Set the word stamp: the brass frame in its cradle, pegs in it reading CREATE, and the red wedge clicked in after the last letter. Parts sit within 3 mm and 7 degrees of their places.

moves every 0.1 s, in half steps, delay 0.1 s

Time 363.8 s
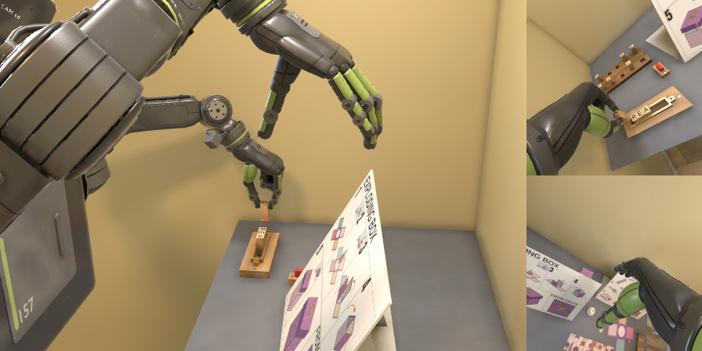C523 R515563430500600499598500481096t515488623i521606624m504606625r487607622l472604602e465534364 L497653578499600501401499515004t516467624i517441625m506455562r490457556l478458551e405599557

L502520498
L500504498
hold
hold
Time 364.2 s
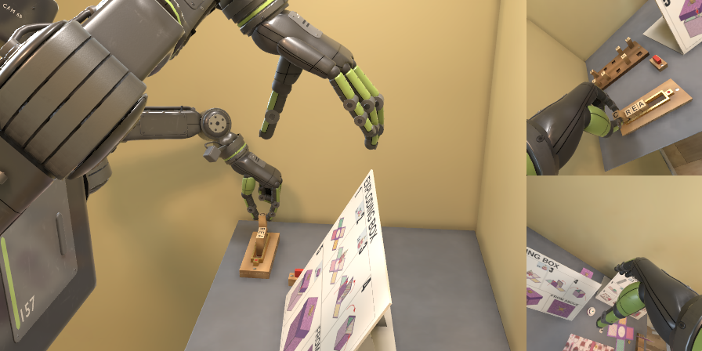C523 R515563430500600499598500481096t515488623i521606624m504606625r487607622l472604602e465534364 L497659579499600501401499515004t516467624i517441625m506455562r490457556l478458551e405600557

L500498498
hold
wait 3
Lt502491497
L500498498
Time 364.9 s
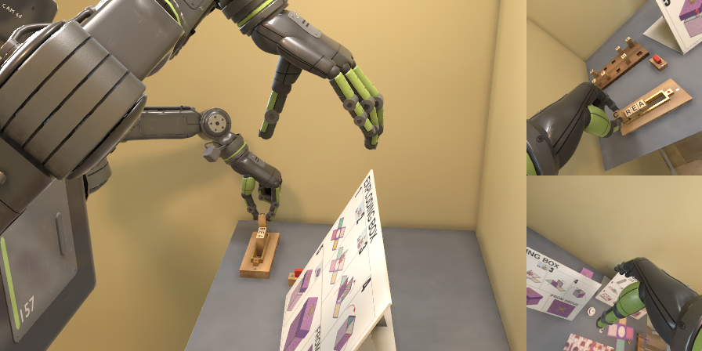C523 R515563430500600499598500481096t515488623i521606624m504606625r487607622l472604602e465534364 L497659579499600501401499515004t516467624i517441625m506455562r490457556l478458551e405600557

L502498498
hold
hold
hold
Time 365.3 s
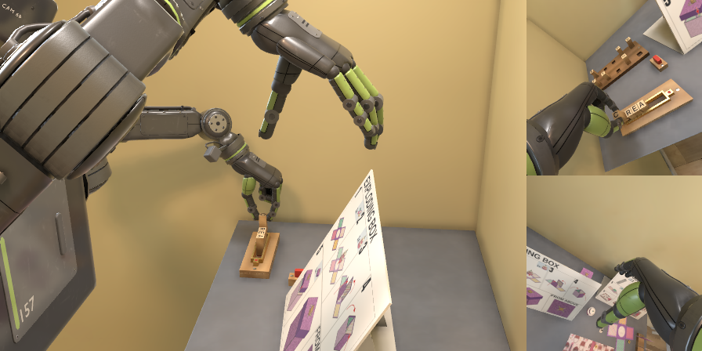C523 R515563430500600499598500481096t515488623i521606624m504606625r487607622l472604602e465534364 L497659579499600501401499515004t516467624i517441625m506455562r490457556l478458551e405600557

L498498496502498500500
L500502494502496500500
L502504494502496500500
L500504496
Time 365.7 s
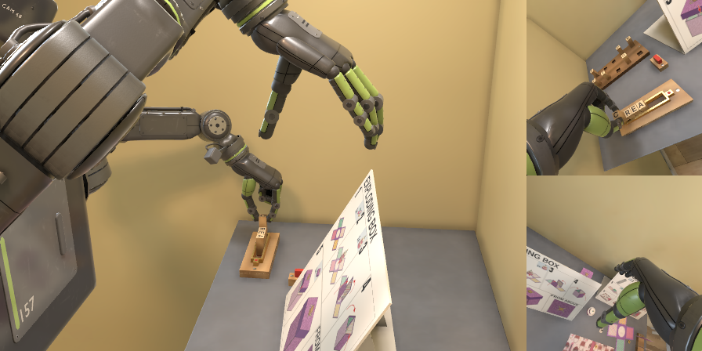C523 R515563430500600499598500481096t515488623i521606624m504606625r487607622l472604602e465534364 L497660578499600502401499513004t516467623i517441625m506455562r490457556l478458551e405599557

L500504496
L500506498
L500508498
L500508498
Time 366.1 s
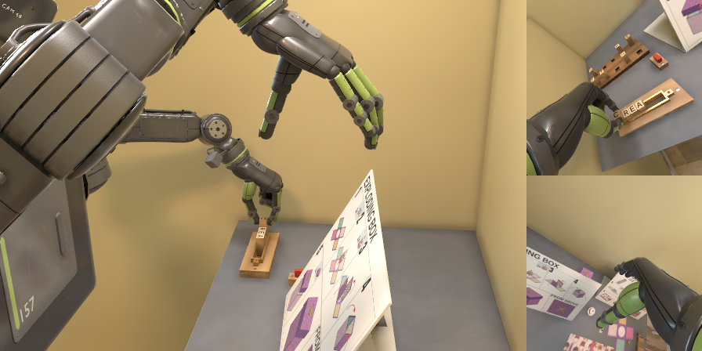C523 R515563430500600499598500481096t515488623i521606624m504606625r487607622l472604602e465534364 L497661578499600502401498513004t516467623i517441625m506455562r490457556l478458551e405599557

L500508498
L498508498
L498508498t501496499i500505498
L498510500t499500500i500501500
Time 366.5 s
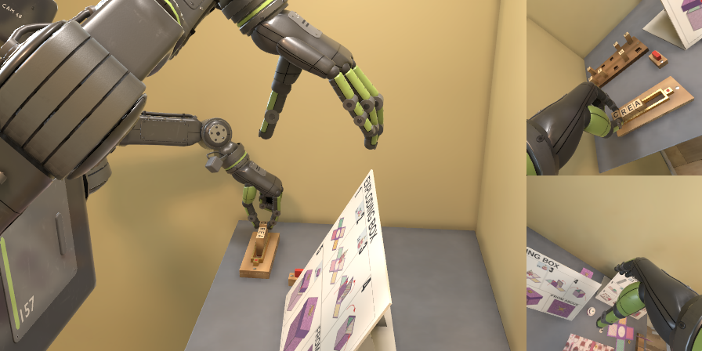C523 R515563430500600499598500481096t515488623i521606624m504606625r487607622l472604602e465534364 L497664578499600502401498513004t516467624i517441625m506455562r490457556l478458551e405600557

L500506498t500502500i500498500
L500502498t500504500i500496500
Lt500504500i500496500
Lt500502500i500495500m500500501r500501501l500500501
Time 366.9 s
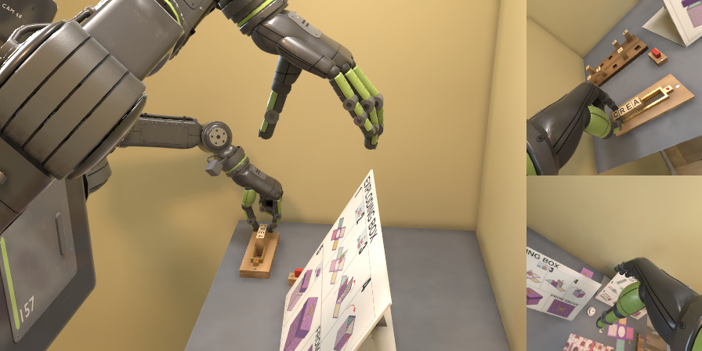C523 R515563430500600499598500481096t515488623i521606624m504606625r487607622l472604602e465534364 L497665578499600502401498513009t516471624i516438625m506455562r490457556l478458551e405600557

Li499496500m500501505r500502503l501502503
L500486498t500501501m500501506r500503504l501503504
L500468496t499501501m500500506r500501506l500501504
L520458495m500500504r500501504l500500503
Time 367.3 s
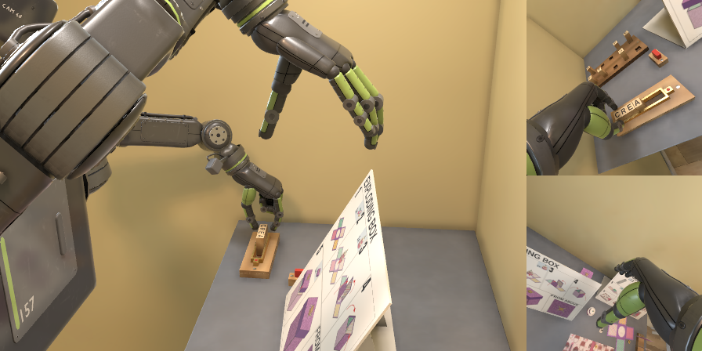C523 R515563430500600499598500481096t515488623i521606624m504606625r487607622l472604602e465534364 L497664578499600502401499513013t516473624i516433625m506456568r490459560l478460554e405600557

L554456494m500499503l500500503
L582466490498502500500m500500502r500500502
L598484490m500500502r500500502e589490516
L604496489500502500500m500500502r500500502l501500501e599488512
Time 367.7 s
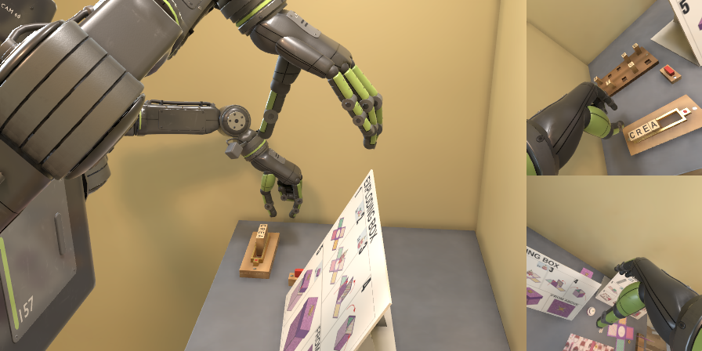C523 R515563430500600499598500481096t515488623i521606624m504606625r487607622l472604602e465533364 L510656577499600501401499514013t515473625i516433625m506456571r490460564l478460558e414597559

L602498487m500500502r500500502l501500501
L594498488
L582500490500502498500m500500501l500501501
L562504491
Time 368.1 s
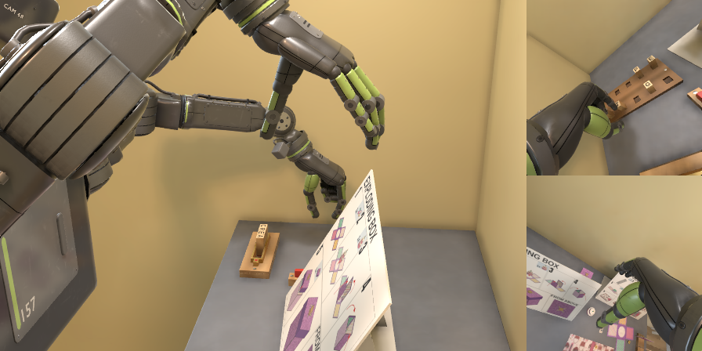C523 R515563430500600499598500481096t515488623i521606624m504606625r487607622l472604602e465534364 L532656575498600501401498515013t515473625i516433625m506456573r490460566l479460559e436593561

L534512494
L512512497
L500506500
hold
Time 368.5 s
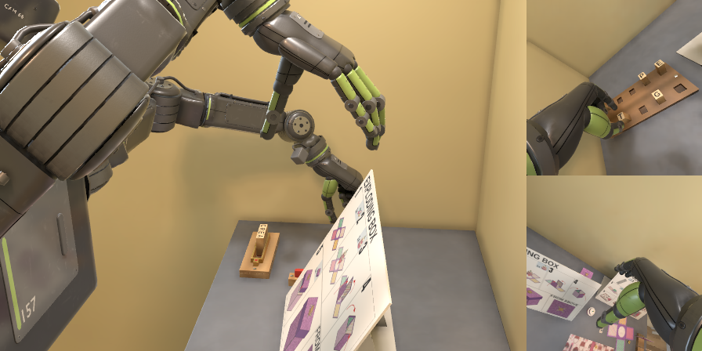C523 R516563430500600499598500481096t515488623i521606624m504606625r487607622l472604602e465534364 L539659574499600501401499515013t515473625i516433625m506456574r490460566l478461560e447590559

hold
L498496496
hold
hold
hold
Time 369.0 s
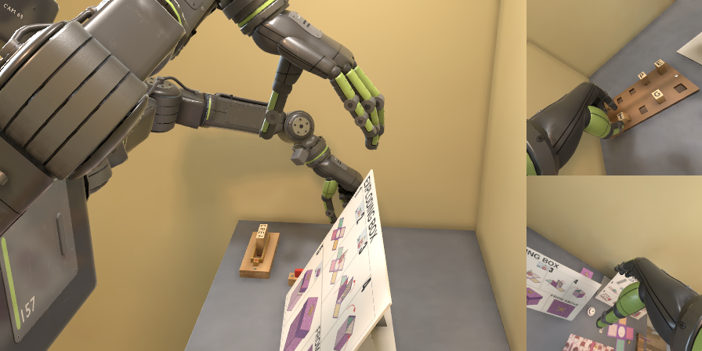C523 R515563430500600499598500481096t515488623i521606624m504606625r487607622l472604602e465534364 L539660574499600501401499515013t515473625i516433625m506456574r490460566l478461560e447590559

hold
hold
hold
L496496498
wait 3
L496502498
L496508498t500494500i500505500
L498516498502502500500
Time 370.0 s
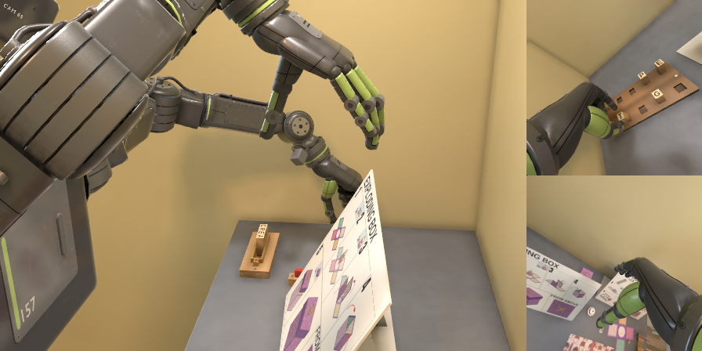C523 R515563430500600499598500481096t515488623i521606624m504606625r487607622l472604602e465534364 L539660574499600501401499515013t515473625i516433625m506456574r490460566l478461560e447590559

L498520498t500494500i500505500
L496516498t500494500i500505500
L496510498t500495500i500505500
L496504498500502500500t500497499i500504499
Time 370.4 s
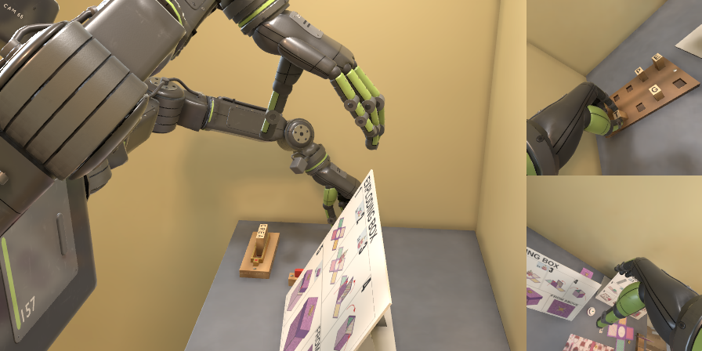C523 R516563430500600499598500481096t515488623i521606624m504606625r487607622l472604602e465534364 L539664574499600502401499516004t515467625i516438626m506456574r490460566l478461560e448590558

Lt500493497i501508497m500500498r500500498l501499499
Lt501489496i502512496m500500497r500500497l501500497
Lt501488496i502511496m500500497r500500497l501500497
Lm500500497r500500497l501500497
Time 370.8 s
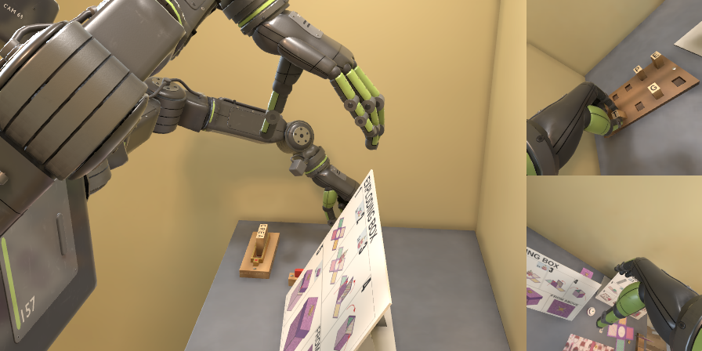C523 R515563430500600499598500481096t515488623i521606624m504606625r487607622l472604602e465534364 L539665574499600502401499517003t515466624i515440625m507456572r490460564l479461558e449590558

L498492498m500500497r500500497
L498476498m500500497r500500497l500500498
L494454496m500500497r500500497l500500498
L473434487
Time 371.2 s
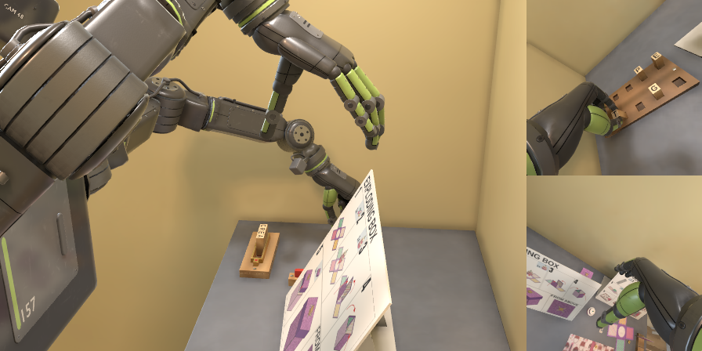C523 R515563430499600499598500481096t515488623i521606624m504606625r487607622l472604602e465534364 L539664574499600502401499517002t515465624i516439625m507456568r490460561l479461555e448590558

L449424480500498500500m500500497r500499497l500499498
L423438475
L403462470m500500497l500499498
L394482467
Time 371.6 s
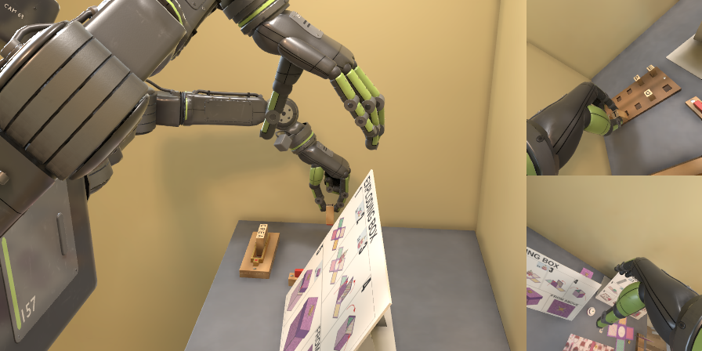C523 R515563430499600499598500481096t515488623i521606624m504606625r487607622l472604602e465533364 L529650571499600502401499516002t515465624i516439625m507456565r490459557l479460552e433593561

L394494467498498502500m500499498r499499499l500499499
L394500465e397520479
L398506467e403520472
L421526474r500498499l500499500e425516473
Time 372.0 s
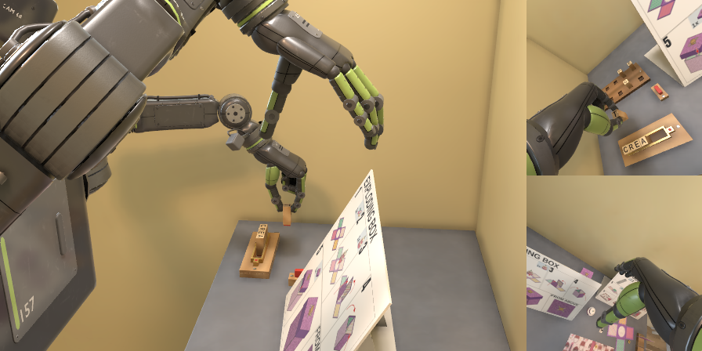C523 R515563430499600499598500481096t515488623i521606624m504606625r487607622l472604602e465534364 L506648564499600502401499515003t515465624i516439625m507455563r490459556l478459551e409597558

L447546482e453514480
L476548491
L494538496
L502520500
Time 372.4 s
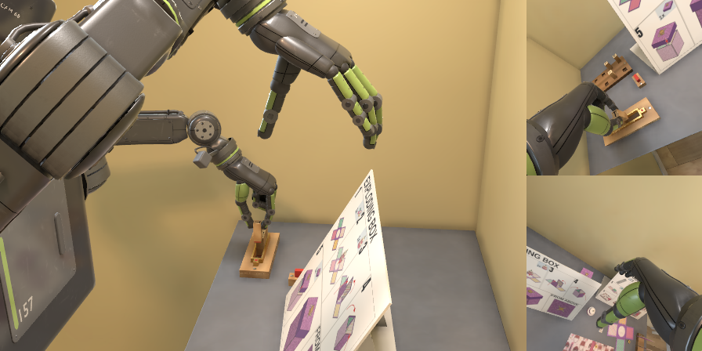C523 R515563430500600499598500481096t515488623i521606624m504606625r487607622l472604602e465533364 L494656561499600501401499515003t515465624i516439625m507455562r490457556l478458551e397600554

hold
hold
hold
hold
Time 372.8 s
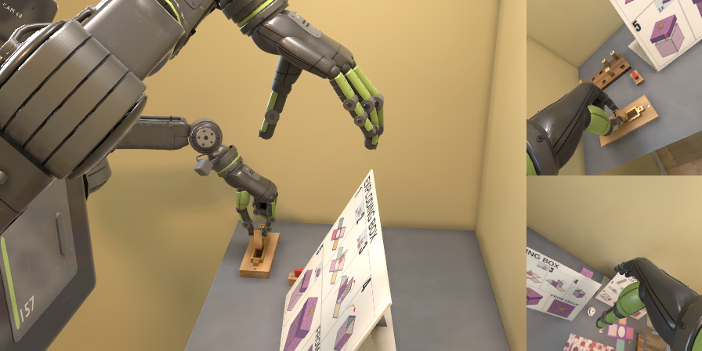C523 R515563430500600499598500481096t515488623i521606624m504606625r487607622l472604602e465533364 L494659561499600501401498515003t515465624i516439625m507455562r490457556l478458551e398601554

hold
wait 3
L502500498
hold
hold
